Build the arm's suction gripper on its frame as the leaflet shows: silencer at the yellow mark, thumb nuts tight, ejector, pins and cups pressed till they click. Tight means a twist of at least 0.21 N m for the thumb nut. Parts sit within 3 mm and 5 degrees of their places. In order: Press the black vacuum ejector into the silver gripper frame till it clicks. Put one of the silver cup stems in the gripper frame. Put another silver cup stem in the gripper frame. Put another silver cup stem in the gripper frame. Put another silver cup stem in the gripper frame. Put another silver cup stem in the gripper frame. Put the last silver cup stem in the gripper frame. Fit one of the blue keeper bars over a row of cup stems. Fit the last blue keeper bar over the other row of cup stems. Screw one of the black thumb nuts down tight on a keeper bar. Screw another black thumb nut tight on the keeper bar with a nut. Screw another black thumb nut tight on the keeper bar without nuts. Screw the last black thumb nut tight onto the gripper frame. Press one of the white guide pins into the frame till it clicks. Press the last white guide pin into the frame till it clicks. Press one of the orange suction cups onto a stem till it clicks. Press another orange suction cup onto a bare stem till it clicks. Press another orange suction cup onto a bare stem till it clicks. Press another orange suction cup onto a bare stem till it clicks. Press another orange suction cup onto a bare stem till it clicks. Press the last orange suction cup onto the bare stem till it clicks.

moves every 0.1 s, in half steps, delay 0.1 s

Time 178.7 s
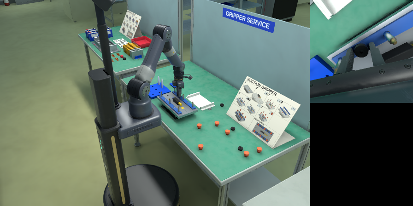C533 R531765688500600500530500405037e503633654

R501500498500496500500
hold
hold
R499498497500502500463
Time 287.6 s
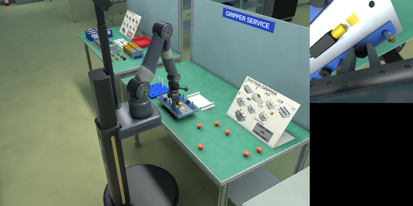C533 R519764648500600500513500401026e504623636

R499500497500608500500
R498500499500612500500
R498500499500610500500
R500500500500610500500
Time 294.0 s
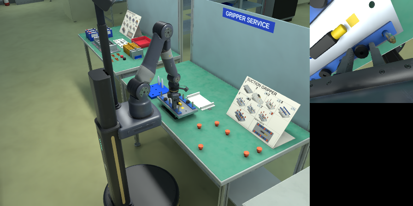C533 R520764648500600500515500401036e504623636

hold
hold
hold
R500500500500508500500
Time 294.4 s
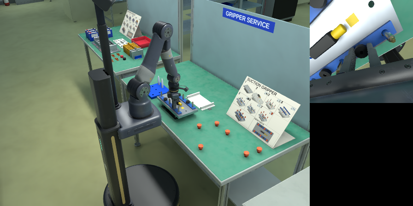C533 R519764648500600500514500401027e504623636

R500500500500546500500
R500500500500588500500
R500500500500608500500
R500500500500614500500
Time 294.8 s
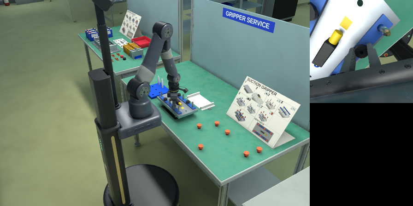C533 R519764648500600500481500402026e504623636

R500500500500614500500
R501500503500612500500
R501500503500614500500
R501500503500614500500
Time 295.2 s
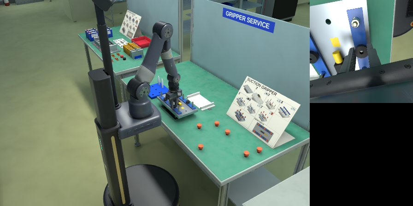C533 R519764648500600500419500441026e504623636

R501500503500614500500
R503500503500614500500
R503500503500612500500
R503500503500612500500
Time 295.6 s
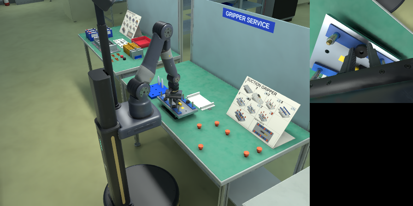C533 R519764647500600500405500532026e504623636

R504500501500614500500
R504500501500614500500
R504500501500614500500
R506500502500612500500
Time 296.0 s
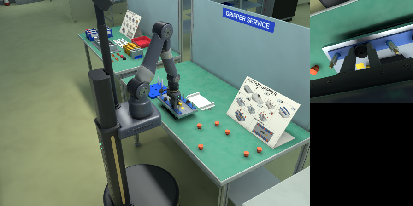C533 R519764648500600500460500592026e504623636

R506500502501612498500
R504500499501612498500
R504500499501612498500
R504500499500614500500
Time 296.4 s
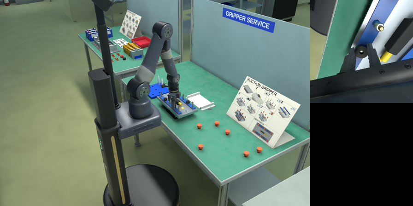C533 R519764648500600500542500591026e504623637

R504500499500612500500
R505500498500612500500
R505500498500614500500
R503500497500612500500
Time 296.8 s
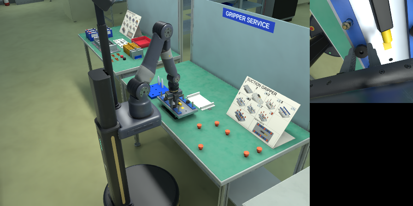C533 R519764648500600500592500538026e504623636

R503500497500614500500
R503500497500608500500
R501500498500564500500
R501500498500524500500
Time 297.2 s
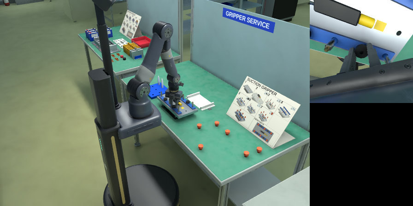C533 R519765648500600500586500449026e504623636

hold
hold
R501500498500500500510
hold
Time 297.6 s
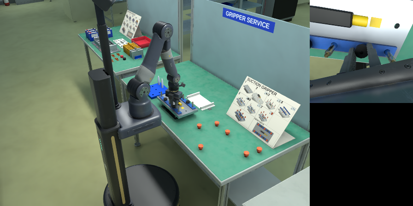C533 R519765648500600500580500440026e504623636

hold
hold
R501498498500492500500
R501498498500454500500
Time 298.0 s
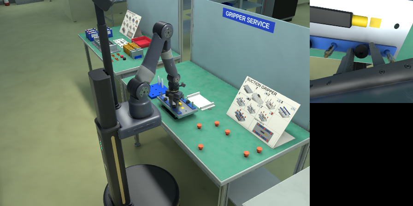C533 R519765648500600500580500440036e504623636

R501500498500412500500
R498500499500392500500
R498500499500388500500
R499500497500386500500
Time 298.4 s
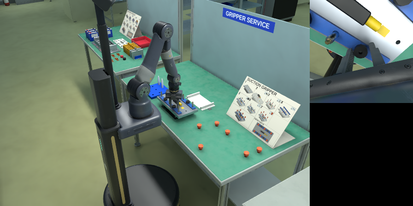C533 R519765648500600500600500490036e504623636

R501500498500390500500
R501498498500390500500
R500498500500390500500
R498500499500390500500
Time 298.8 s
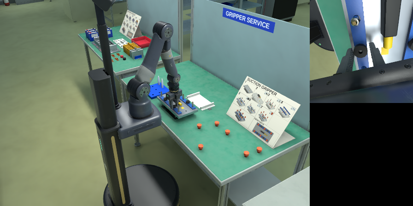C533 R519765648500600500579500561036e504623636

R500500500500390500500
R501500498500390500500
R501498498500388500500
R499498497500388500500
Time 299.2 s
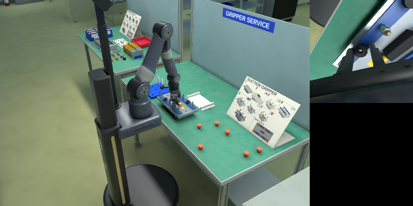C533 R520765648500600500497500600036e504623637

R499500497500388500500
R500500500500390500500
R500500500500388500500
R499498497500390500500
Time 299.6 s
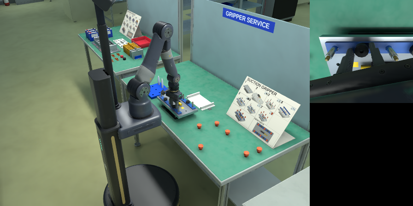C533 R519765648500600500423500563036e504623637

R499498497500390500500
R501500498500388500500
R500500500500388500500
R500500500500388500500
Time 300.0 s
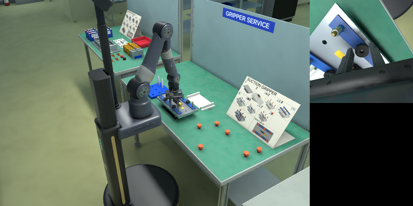C533 R519765648500600500401500485036e504623636

R501500498500390500500
R501500498500390500500
R499498497500392500500
R498498499500388500500
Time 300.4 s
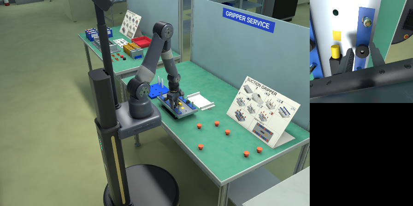C533 R520765648500600500438500422036e504623637

R500500500501396498500
R501500498501436498500
R499498497500478500500
hold
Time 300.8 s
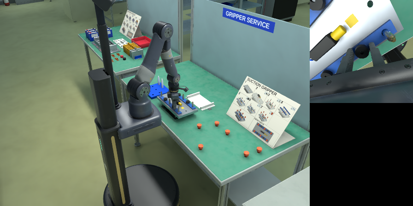C533 R519765648501600500513500401036e504623637

hold
R501500498500500500463
hold
hold
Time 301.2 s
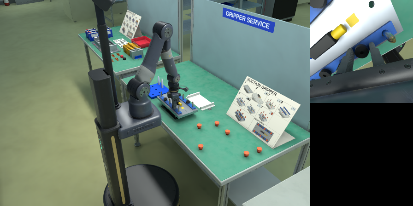C533 R519765648500600500514500401031e504623637

hold
R500500500500508500500
R500500500500548500500
R500500500502588501500
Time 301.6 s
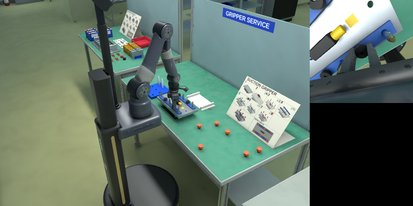C533 R519765648500600500507500400026e504623637

R500500500502608501500
R500500500500610500500
R499500502500612500500
R499500502500610500500
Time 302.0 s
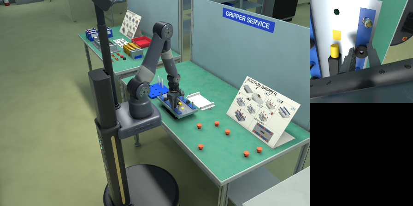C533 R519765647500600500433500425026e504623636

R501500503500612500500
R501500503500610500500
R501500503500612500500
R503500503500614500500
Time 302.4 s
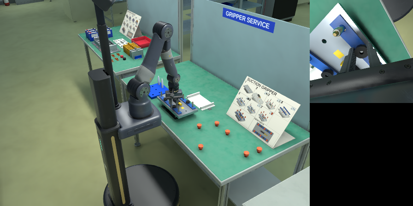C533 R519765647500600500400500499026e504623636

R503500503501614498500
R503500503501614498500
R505500504501612498500
R506500502501612498500
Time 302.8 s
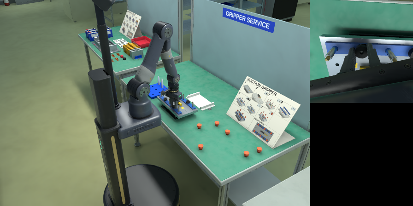C533 R519765647500600500434500575026e504623637

R506500502501612498500
R506500502501612498500
R506500502501612498500
R506500500501612498500
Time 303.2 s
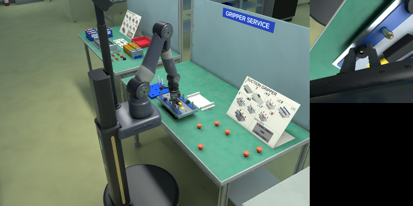C533 R519765648500600500501500600026e504623637

R506500500501610498500
R507500498500612500500
R505500498500612500500
R505500498498612499500
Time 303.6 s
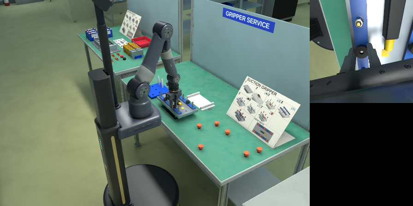C533 R519765648500600500582500557026e504623637

R505500498498612499500
R503500497498614499500
R503500497500614500500
R503500497500604500500
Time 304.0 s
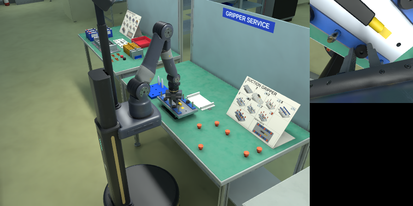C533 R519765648500600500597500476026e504623637

R501500496500566500500
hold
hold
hold
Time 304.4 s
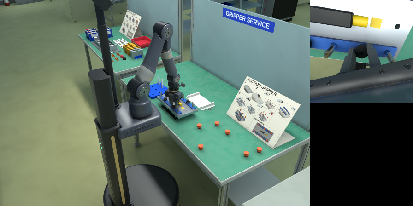C533 R519765648500600500580500440026e504623637

R501500496500500500510
hold
hold
hold
R498498499500474500500
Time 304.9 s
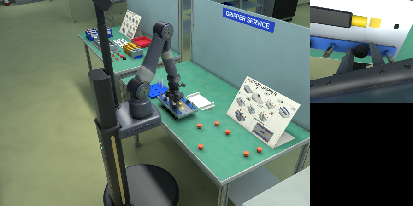C533 R520765648500600500580500440036e504623637

R498498499500430500500
R500500500500398500500
R501500498500388500500
R501500498500390500500
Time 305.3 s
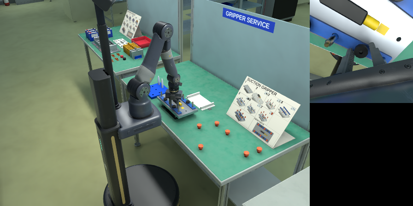C533 R519765648500600500598500482036e504623637

R499500497500390500500
R498500499500390500500
R498498499500390500500
R501498498500390500500
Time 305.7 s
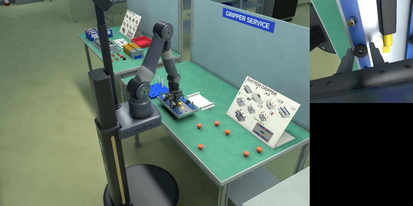C533 R519765648500600500585500553036e504624637

R501500498500388500500
R500500500500388500500
R500498500500390500500
R501498498500390500500
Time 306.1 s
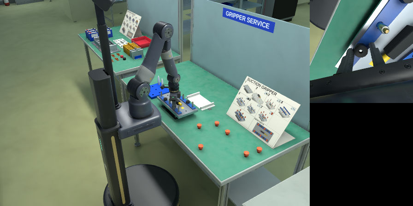C533 R519765648500600500506500600036e504624637

R499500497500390500500
R499500497500388500500
R500500500500388500500
R500500500500390500500
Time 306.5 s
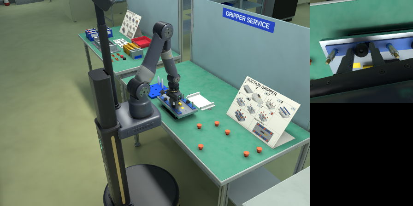C533 R519765648500600500430500571036e504623637

R499500497500388500500
R499498497500388500500
R501498498500390500500
R500500500500388500500
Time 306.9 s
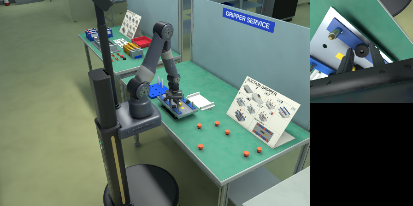C533 R519765648500600500400500505036e504623637

R501500498500388500500
R501498498500386500500
R501498498500388500500
R498500499500390500500
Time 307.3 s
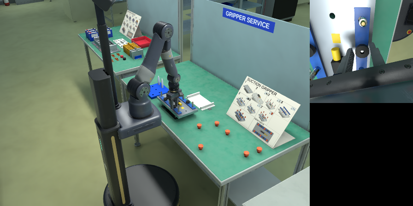C533 R519765648500600500430500429036e504623637

R498500499500390500500
R501500498500414500500
R501500498502458501500
hold
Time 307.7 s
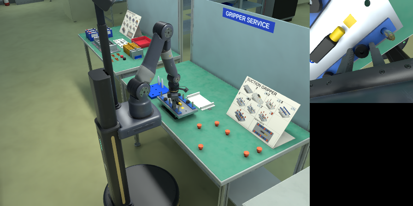C533 R519765648500600499510499401036e504624637

hold
hold
R498498499501500498463
hold
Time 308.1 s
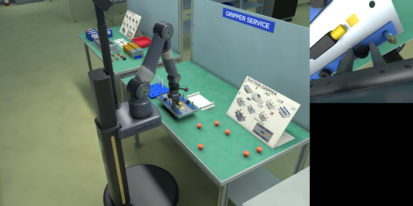C533 R519765648500600500515500401036e504624637

hold
hold
hold
hold
R500500500500526500500
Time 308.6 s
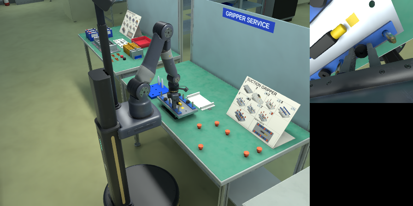C533 R519765648500600500515500401027e504623637

R500500500500568500500
R500500500500596500500
R500500500500608500500
R500500500500610500500
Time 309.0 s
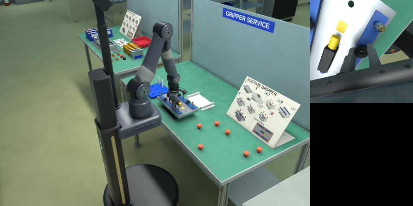C533 R519765648500600500473500404027e504623637

R502500501500608500500
R502500501500608500500
R501500503502610501500
R501500503502608501500
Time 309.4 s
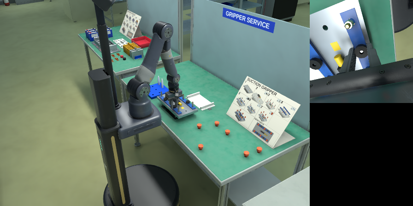C533 R519765648500600500407500464027e504623637

R501500503502608501500
R501500503502610501500
R503500503500608500500
R504500501500610500500
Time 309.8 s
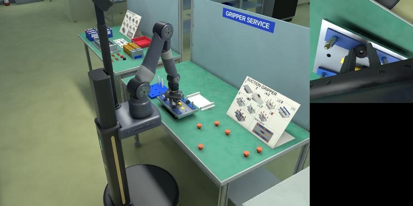C533 R519765648500600500406500534027e504623637

R504500501503610499500
R504500501501610498500
R504500501501610498500
R504500501501610498500
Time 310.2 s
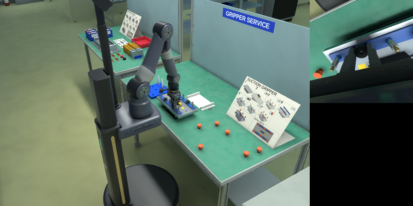C533 R519765648500600500460500592026e504624637

R504500501501608498500
R504500499501608498500
R504500499501610498500
R504500499501612498500
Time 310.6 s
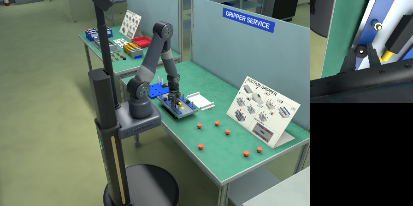C533 R519765648500600500548500588026e504624637

R504500499501610498500
R504500499500584500500
R504500499500542500500
R503500499501514498500
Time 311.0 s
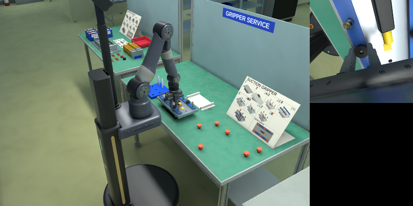C533 R519765648499600500592500539027e504624637

hold
hold
R503500499501504498513
hold
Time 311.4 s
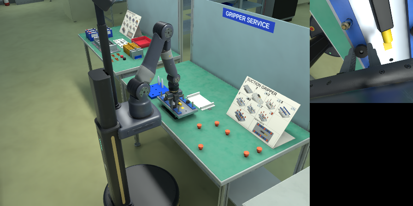C533 R519765648500600500593500537028e504624637

hold
hold
hold
hold
R499464502500500500494
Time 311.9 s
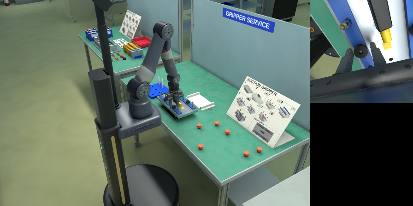C533 R519765648500600500593500536039e504624637

R499430510
R491418531
R487420557500498500500
R483444581499496502500
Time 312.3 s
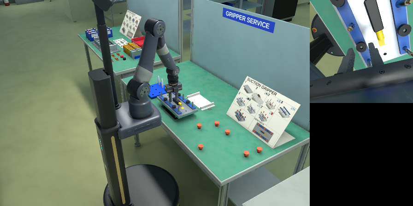C533 R518751653501600500593499536033e493616630

R481470599499496502500
R481494605500496500500
R479506609500496500500
R479512611
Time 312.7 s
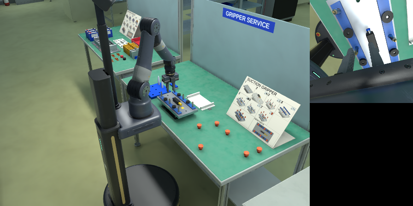C533 R514745675501600500592499539033e486616635

R478514607502496501500
R479514605502496501500
R480512607502496501500
R480512607502496501500
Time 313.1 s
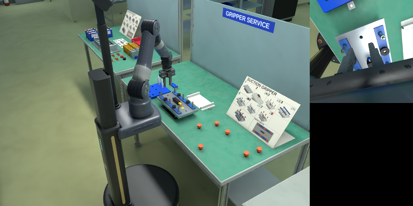C533 R510748699501600499591500541033e486622649

R478512607502496501500
R478512607502496501500
R479512605502496501500
R479512605
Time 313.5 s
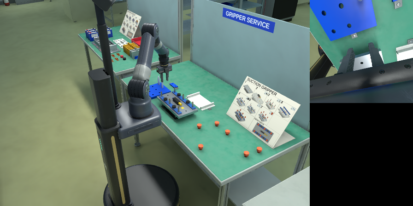C533 R506750720500600500590500544033e485632663

R480512601502496501500
R485516581
R488518559500498500500
R494516530
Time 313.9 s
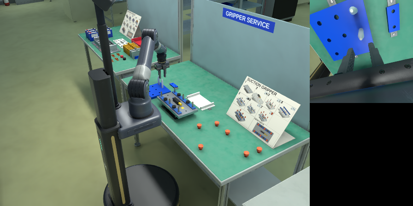C533 R501754743500600500589500546033e483644676

R498512506
R501506496
hold
hold
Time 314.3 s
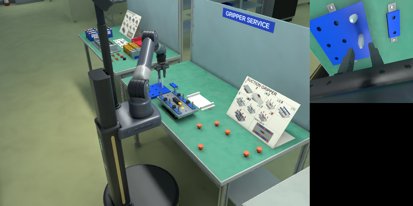C533 R501757746500600499588500547033e483648679

R499498497
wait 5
R499528497
R499558497
R501566498
